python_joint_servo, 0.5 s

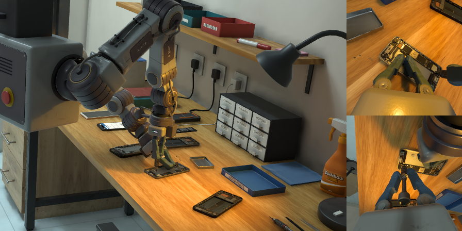R joints 136 7 15 118 16 -19 -107, 351 -188 71, 0 0 -100, 95 32 0, 12. L joints 84 -9 54 65 5 -2 99, 422 -180 15, 20 -74 -64, -96 -27 0, 0. Torso joints 403. Base. Camera -850 -1219 688, 74 61 -30, 66 -75 11
right.servo_j([2.367, 0.122, 0.267, 2.063, 0.287, -0.324, -1.875])
right.gripper.move(0.012)
left.servo_j([1.465, -0.157, 0.946, 1.136, 0.094, -0.040, 1.728])
left.gripper.move(0.000)
torso.move(0.403)
base.move(0.000, 0.000, 0.000)

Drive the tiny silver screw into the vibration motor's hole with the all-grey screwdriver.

right.servo_j([2.306, 0.266, 0.412, 2.046, 0.503, -0.300, -0.603])
right.gripper.move(0.000)
left.servo_j([1.460, -0.160, 0.943, 1.133, 0.096, -0.039, 1.727])
